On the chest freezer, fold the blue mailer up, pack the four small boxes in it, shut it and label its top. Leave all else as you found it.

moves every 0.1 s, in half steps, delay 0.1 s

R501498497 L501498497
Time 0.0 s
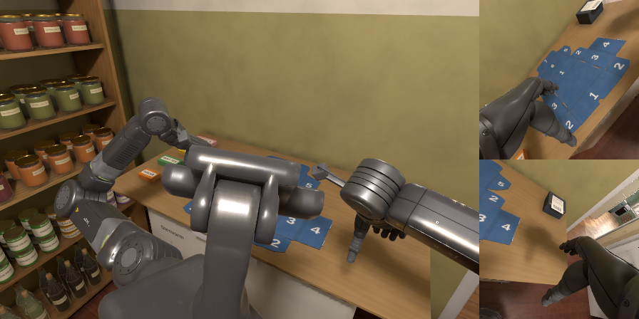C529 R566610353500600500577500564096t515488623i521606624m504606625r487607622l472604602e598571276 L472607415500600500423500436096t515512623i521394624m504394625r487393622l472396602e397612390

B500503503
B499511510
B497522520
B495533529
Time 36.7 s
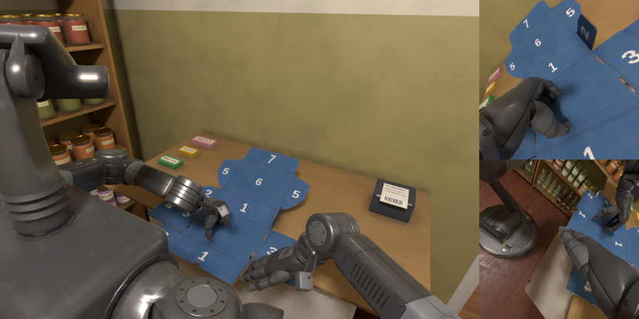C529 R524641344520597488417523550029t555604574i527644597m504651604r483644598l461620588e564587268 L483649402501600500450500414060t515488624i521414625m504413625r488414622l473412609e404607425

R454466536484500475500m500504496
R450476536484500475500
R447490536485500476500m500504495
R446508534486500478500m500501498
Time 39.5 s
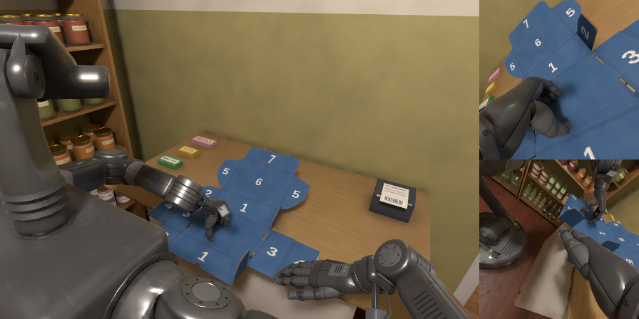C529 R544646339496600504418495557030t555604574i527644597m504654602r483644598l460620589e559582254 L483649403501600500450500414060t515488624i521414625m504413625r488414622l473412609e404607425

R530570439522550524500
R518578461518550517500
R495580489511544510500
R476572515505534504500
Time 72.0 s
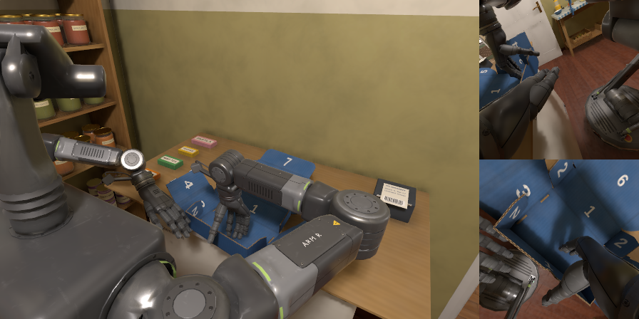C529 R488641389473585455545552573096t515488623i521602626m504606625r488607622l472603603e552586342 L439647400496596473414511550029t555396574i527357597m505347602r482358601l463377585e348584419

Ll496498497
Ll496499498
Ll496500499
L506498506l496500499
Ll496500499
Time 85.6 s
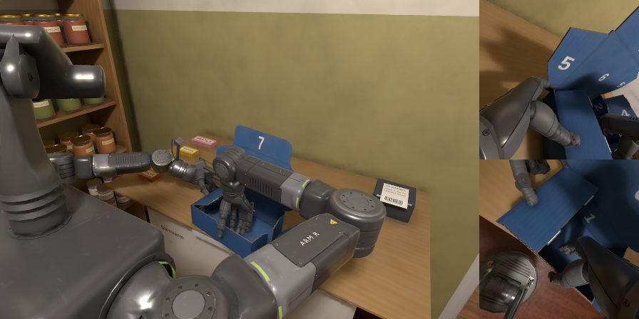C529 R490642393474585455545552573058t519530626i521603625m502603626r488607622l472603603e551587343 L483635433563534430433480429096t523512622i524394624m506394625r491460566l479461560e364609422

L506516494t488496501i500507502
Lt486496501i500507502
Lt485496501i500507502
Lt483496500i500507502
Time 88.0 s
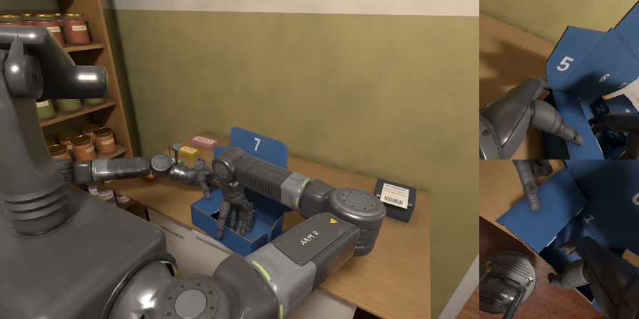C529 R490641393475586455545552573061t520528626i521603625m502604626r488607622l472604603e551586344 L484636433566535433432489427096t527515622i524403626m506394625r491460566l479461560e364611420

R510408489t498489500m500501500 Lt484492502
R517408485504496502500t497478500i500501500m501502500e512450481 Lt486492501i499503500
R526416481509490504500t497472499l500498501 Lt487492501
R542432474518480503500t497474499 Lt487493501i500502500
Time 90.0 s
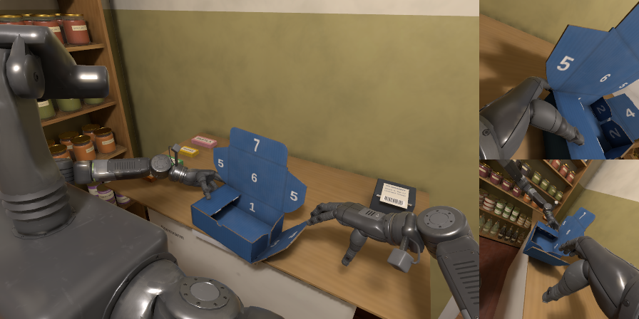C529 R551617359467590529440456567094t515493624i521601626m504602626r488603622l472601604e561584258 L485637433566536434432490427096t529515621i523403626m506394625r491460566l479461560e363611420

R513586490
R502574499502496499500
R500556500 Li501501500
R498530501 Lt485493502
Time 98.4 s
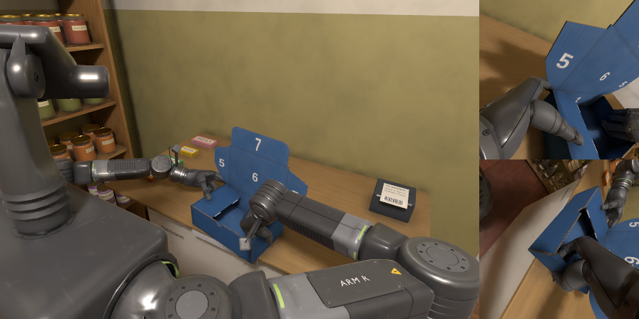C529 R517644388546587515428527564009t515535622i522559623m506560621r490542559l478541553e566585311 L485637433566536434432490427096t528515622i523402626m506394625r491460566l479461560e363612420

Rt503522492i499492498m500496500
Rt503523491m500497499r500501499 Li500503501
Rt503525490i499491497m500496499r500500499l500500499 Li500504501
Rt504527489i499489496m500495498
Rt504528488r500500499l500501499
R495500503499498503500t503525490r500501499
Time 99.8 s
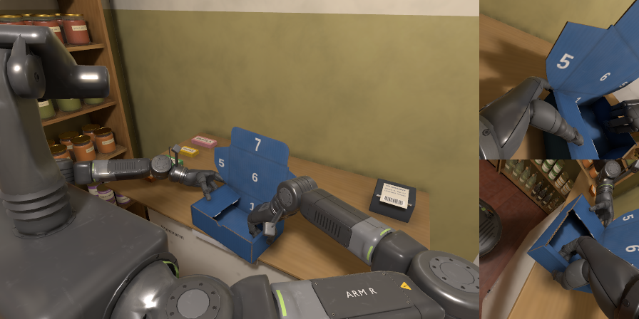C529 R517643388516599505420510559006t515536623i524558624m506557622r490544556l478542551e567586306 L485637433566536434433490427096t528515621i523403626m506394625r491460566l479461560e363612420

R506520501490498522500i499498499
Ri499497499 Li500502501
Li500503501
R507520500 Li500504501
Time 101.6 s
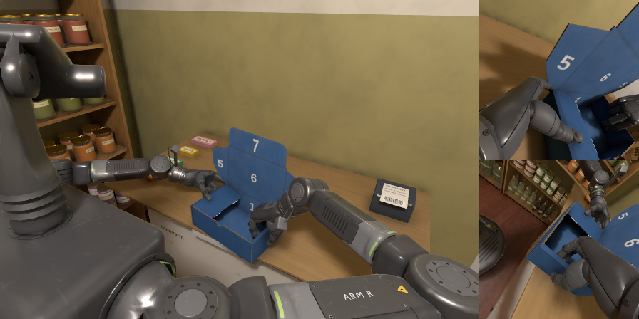C529 R517644388503600502417501556018t515530625i523561625m506564625r491542554l478541554e567588306 L484637432566536434432490427096t528511622i523403626m506394625r491460566l479461560e363612420

R508528497t500498500i500503500r499499514
Rr499499515
Rr499500515 Lt486495501
Rr499500516 Lt486495502i500502500
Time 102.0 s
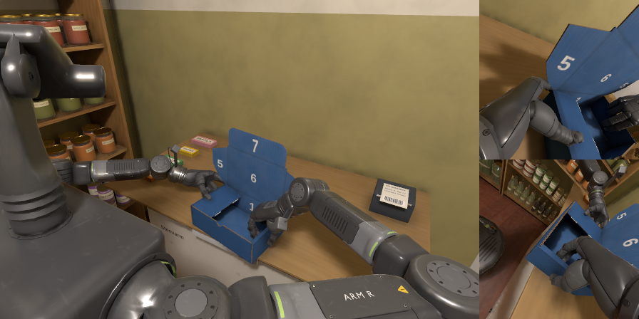C529 R516643389503600503417501556023t515527625i523565625m506566625r490540556l478539559e567588306 L484637432566536434433491427096t529511622i523403627m506394625r491460566l479461560e363612420

Rr500501516 Lt485495502
Rr500501517
Rr500502517 Lt483495501i500503501
Rr499502518
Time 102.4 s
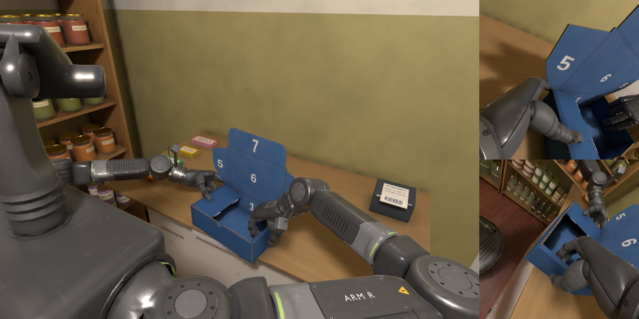C529 R517643389503600503418500557023t515528624i523565625m506566625r490540559l478539559e567588305 L484637432566536434433490427096t528511622i523404626m506394625r491460566l479461560e363611420

Rr499503518 Lt484495501i501503501
Rr499503519 Lt483495501i501501500
Rr499503519 Li501500500
Rr499504520 Lt482496500i501499500
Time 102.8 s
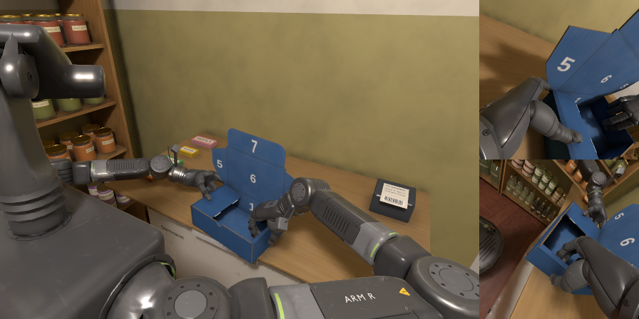C529 R517642389503600504418500557023t515528624i523565625m506566625r490539561l478539559e567588305 L484637432566536434433490427096t527511623i523404627m506394625r491460566l479461560e363611420

Li501500500
Rr500504519 Lt481496500i501500500
Rr499504519 Lt482496500
Rr499505520
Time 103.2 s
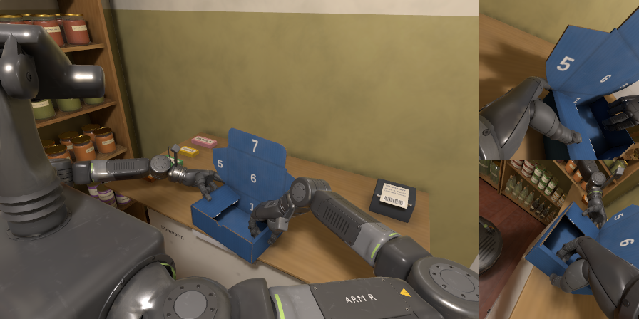C529 R517642388503600504418500557023t515528624i523565625m506566625r490539562l478539559e567588305 L484637432566536434433490427096t526511622i523402626m506394625r491460566l479461560e363611420

Lt481495500
hold
Rr499506520 Li502501500
Rr499507520
hold
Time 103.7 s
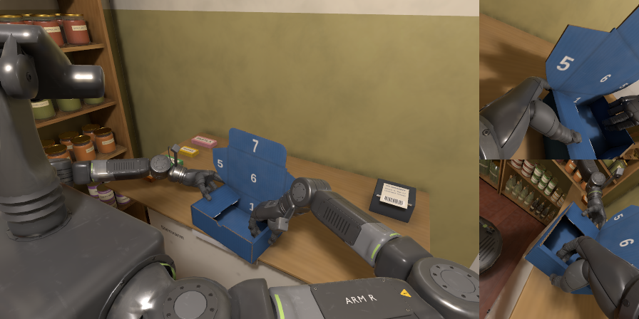C529 R517642388503600505418499557023t515528624i523565625m506566625r490539563l478539559e567588305 L484637432566536434433489427096t526511623i523401626m506394625r491460566l479461560e363611420

Rr499507520 Li501503501
hold
Lt480496500i500504501
Li500502501
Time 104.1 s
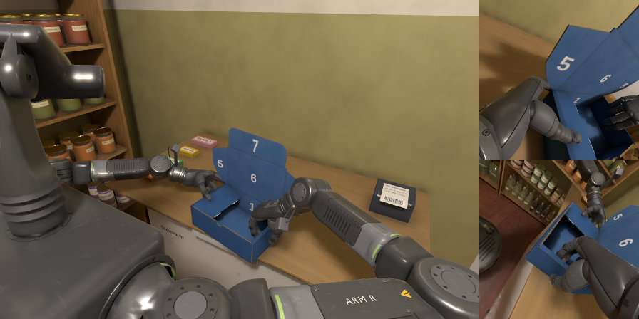C529 R517642388502600505418499557023t515528624i523565625m506566625r490539564l479539559e567588305 L484637432566536434433489427096t526511623i524402626m506394625r490460566l479461560e363611420

Li500501500
Rt500501500 Lt480494500i501500500
Rr500500509 Li500500499
Rr500499508 Li500499500
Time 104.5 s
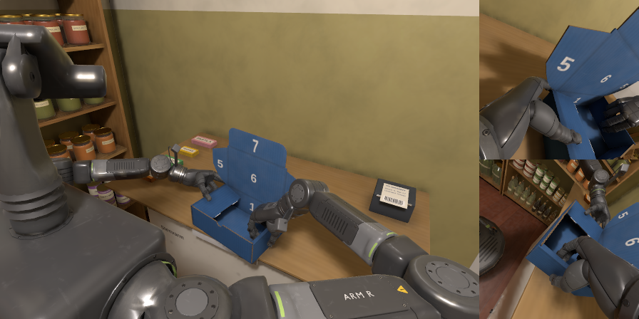C529 R516644389502600502417501556024t515527625i523566625m506566625r489545573l479539559e567588306 L484637432566536434433489427096t525511623i524402626m506394625r491460566l479461560e363611420

Ri501500500r500498507 Li500501500
Rr500498506 Li500503501
R510518496497502502500m500497500r501496501 Li501502500
R503506498501502490500m500495500r501496496
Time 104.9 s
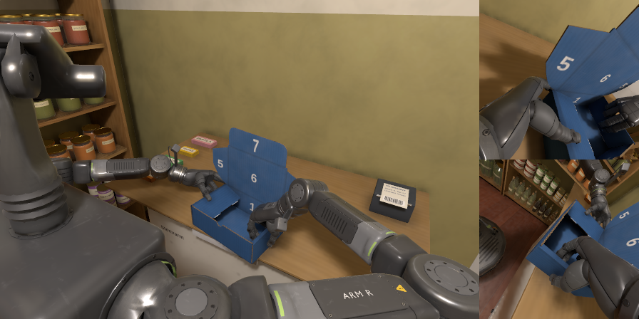C529 R516645389502600501417501556024t515527625i524566625m506566625r489544572l479539559e567588306 L484637432566536434433489427096t525511623i523402626m506394625r491460566l479461560e363611420

R497492499508504476500m500495500r501496495
R494488499514504465500t500507499i499497500m500498499r500497495
R496492498515504464500t501520494i498491498m499493496l500500498 Li500501501
R498500497511504469500t503531488i498486495m499487493r500500497l501500497 Lt481495500i500502501
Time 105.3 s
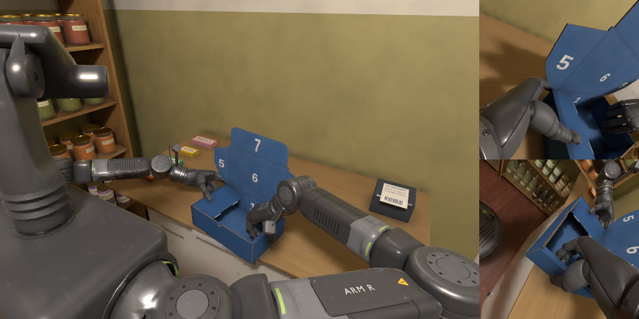C529 R517644389520598507420512558021t515528625i524565625m506563626r490540567l479539559e567586307 L485637432566536434433489427096t525512623i524401626m506394625r491460566l479461560e363611420

R499502498506502480500t504532486i498485494m499487493r500500497 Li500503501
R497500499503502489500t503531486i499489496m500490496r500500497l501501497 Li500504501
Ri499495499m500496500r500500497
Rt501529487m500496499l500500498
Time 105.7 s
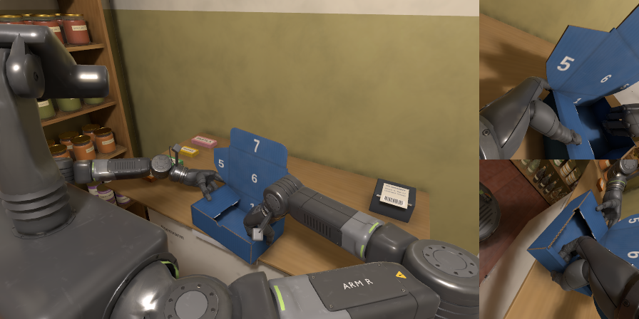C529 R517644388533594509423521560004t517535623i523555622m506553621r490541566l479540556e567584309 L485637432566536434433489427096t525513622i523403626m506394625r491460566l479461560e363611420

R497498502r500500497l500500498
Rm500495498r500500497l500500498 Li500501500
Rr500500497l500501498
Rr500500497l500501498 Lt482494500
Rt500528487i499494498 Li499502500
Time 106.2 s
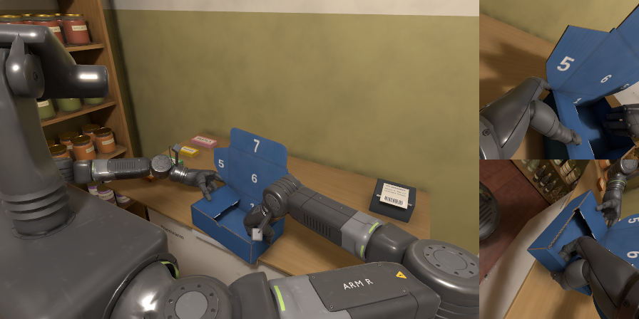C529 R517644388533594510423521560004t517536623i522556623m506554622r490542562l479540553e567584309 L485637432566536434433489427096t524513622i523403626m506394625r491460566l479461560e363611420

Rt500528486r500500497l500501499 Li499502501
Rl500501499 Lt483494500i500502501
Rr500501497
Li501500500
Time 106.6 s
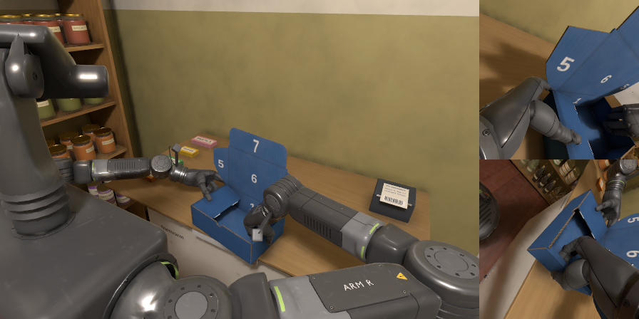C529 R517644388533594510423521560004t516536623i522556623m506554622r490542559l478541551e567584309 L485637432566536434433489427096t524512623i522402627m506394625r491460566l479461560e363611420

hold
R496498505499498506500t500528487r500500498 Lt484495500i501499499
R500498504494498518500 Li501499499
R502496503491498527500 Lt484495500
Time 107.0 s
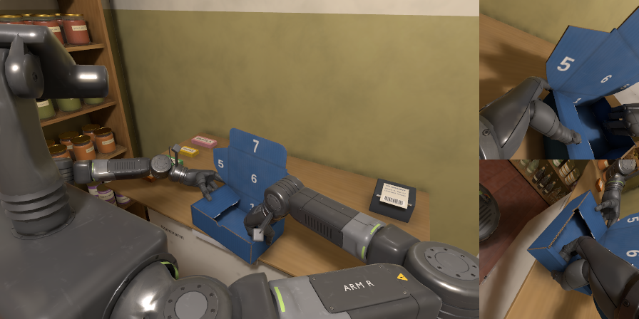C529 R517644388531595510422519560004t516536623i522556623m506554622r490543557l478542551e567584308 L485637432566536434433490427096t525512623i523401626m506394625r491460566l479461560e363611420

R503496505490498532500
R503500505488498533500
R505510504488498533500t499527487i500493497 Li500502501
R507518503490498530500m499495498 Li500503501
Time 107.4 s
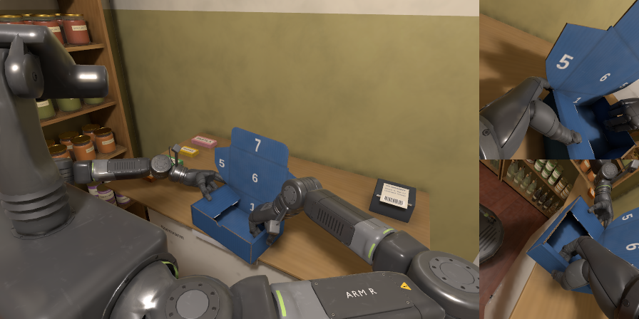C529 R517643388511599503419507558004t516536623i522556623m506554622r490544555l478542551e567586306 L485637432566536434433490427096t525511622i524400625m506394625r491460566l479461560e363611420

Rt500530486i500495498m499497499 Lt483496500i500504501
Rt505530486i499494497m499494496 Lt482496500i500505501
Rt505530486 Li500505501
Lt480496500i500505501
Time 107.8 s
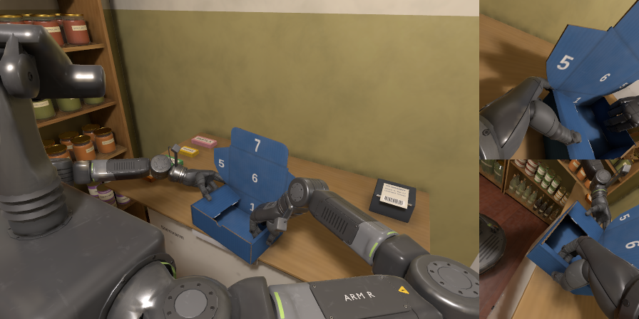C529 R517643388504600502417503556004t514534624i523554622m505552622r490544554l478542551e567588306 L484637432566536434433490427096t525511622i523401626m506394625r491460566l479461560e363611420

Rm500495497
Lt482495500i500505501
Lt482495500i500505502
Li500506502
hold
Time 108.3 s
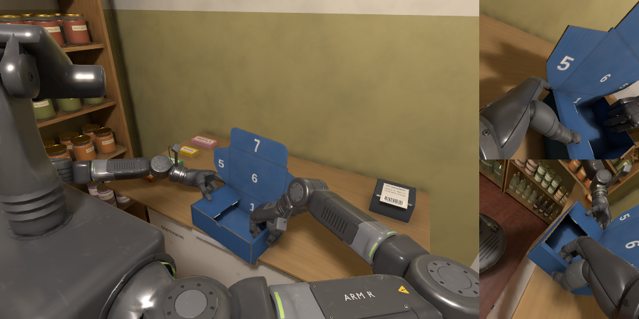C529 R517643388505600502417503556004t515534624i523554622m505552621r490544554l478542551e567588306 L485637432566536434433490427096t525511623i523402626m506394625r491460566l479461560e364611420

Lt481496500
Li500505501
Lt481495500i500504501
Li500503500
Li500502500
Lt478494499i500502500
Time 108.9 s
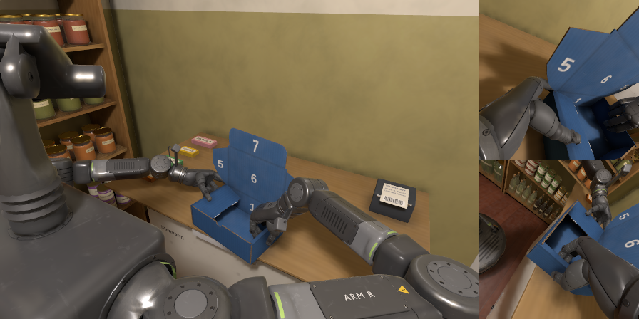C529 R517643388505600502417503556004t515534624i523554622m505552621r490544554l478542551e567588306 L485637432566536434433490427096t524511623i523403627m506394625r491460566l479461560e363611420

R510522501t504527488i499496498m500497498 Li500501500
R510526501t503524490i499498499m500498499
R510528501t503522491m500499499
R510528501t503521492i500499500
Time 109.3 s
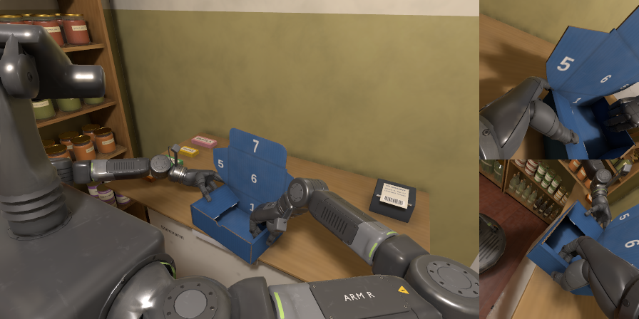C529 R517644388505600502417503556005t515533624i522554622m505552621r490544554l478542551e567588306 L484637432566536434433490427096t520510623i523403626m506394625r491460566l479461560e363611420

Rt503520493m501500500 Lt485496500
Lt488496500i501502501
Rt502519493i500499500 Lt489496500i501503501
hold
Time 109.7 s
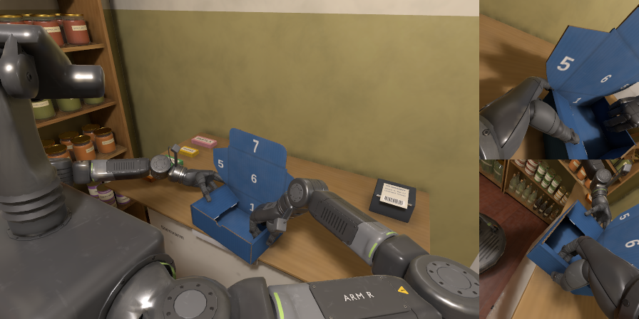C529 R517644388505600502417503556006t515533624i523554623m506553622r490544554l478542551e567588306 L484637432566537435433490427096t521511623i523402626m506394625r491460566l479461560e363611420

Ri500500499 Lt489496500
Rt502518494m499500500 Lt490497500
Lt491497500
Ri500500501 Lt492498500i499503501
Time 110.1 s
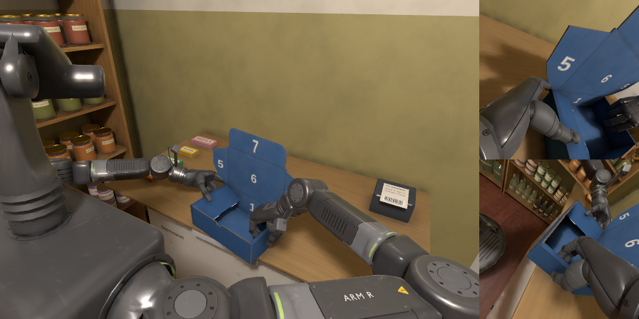C529 R517644388505600502417503556006t515533624i523555622m506553622r490544554l478542551e567588306 L484637432566537435433490427096t524510623i524403626m506394625r491460566l479461560e363611420

Rt502517494i500500501m500501500 Lt493498499
R510528501t502515496i500501501 Lt492498500i499502500
Rt502514496m500502501 Lt490498500
Rt502513496i500502500 Lt488498500i499501500
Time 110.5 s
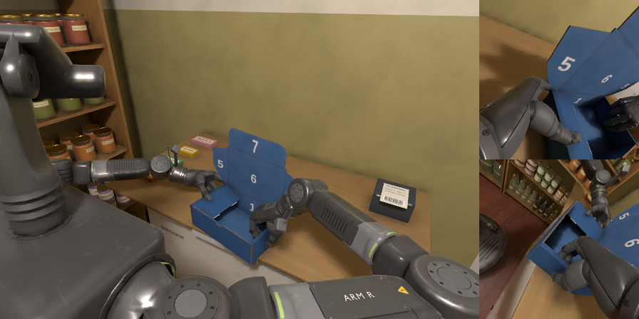C529 R517644388504600502417502556008t515532624i523556623m506554622r490543554l478542551e567588306 L484637432566537435433491427096t526510622i523404627m506394625r491460566l479461560e363611420

Rt502512496m500502501 Lt488498500i499502501
Rt501512497 Lt487498500
Rt501511497i500501501 Lt487498500i500502500
Lt486498500i500501500
Li501500499
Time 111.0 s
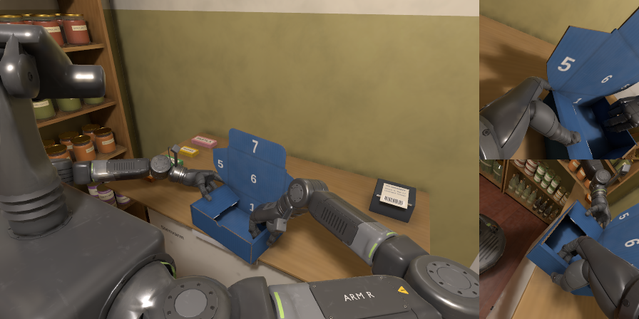C529 R517644388504600502417502556010t515531624i523558623m506556623r490543554l478542551e567588306 L484637432566537435433491427096t525510622i522403627m506394625r491460566l479461560e363611420

Lt485498500i501499499
Li501499500
Rm500501500 Lt484498500
Ri500501500 Li500501501
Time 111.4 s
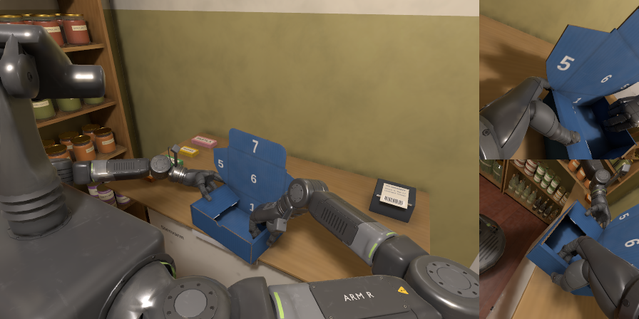C529 R516644388504600502417502556011t515531624i523558624m506556623r490543554l478542551e567588306 L484637432566537435433490427096t524509622i523403626m506394625r491460566l479461560e363611420

Rt501511497 Lt484497500
R510528501t501508498i500502500m501502501r500498502l500499501 Lt484497500i500503501
R510530501t501502500i501504501m501506502r500498505l501499503e500504500 Lt483497500i500502500
Rt500498500i501506501m501508502r500497510l501497506e500504500
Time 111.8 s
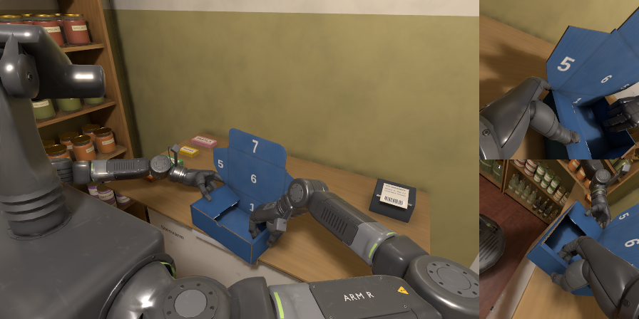C529 R516644388504600502417502556012t515531624i523559624m506557623r490543553l478541551e567588306 L484637432566536435433490427096t523510623i523402626m506394625r491460566l479461560e363611420

Rt500498500i501506501m500507501r499498513l501499505 Li500501500
Rt500498500r499498515
Rr499499515l500500502 Lt483497499
Rr499499515l500500502 Lt483496499
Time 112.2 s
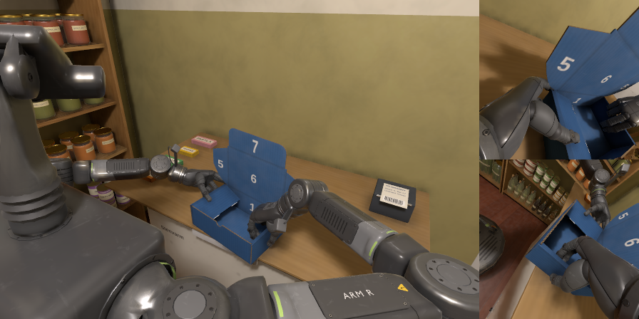C529 R516644388503600503418501557023t515528624i524566625m506565625r490541556l478539556e567587306 L484637432566536434433490427096t522510623i523402626m506394625r491460566l479461560e363611420

Rr499500515 Lt484497499
Rr500501516l501500502 Lt484496499
Rr500501516 Lt483496499
Rr500502517 Lt484496500
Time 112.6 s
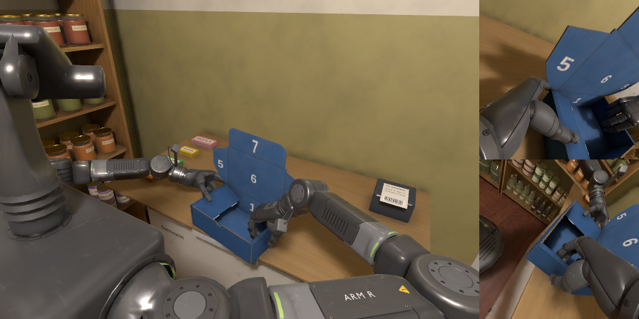C529 R517644388503600504418501557024t515527624i524566625m506566625r490540558l478539558e567587305 L484637432566536435433490427096t522509623i523402626m506394625r491460566l479461560e363611420

Rr499502517
Rr499502517 Lt485496500i501502500
Rr499503518 Lt487497499
Rr499503519 Lt489498499
Rr499504518 Lt490498500
Rr499503518 Lt486496500i500501501
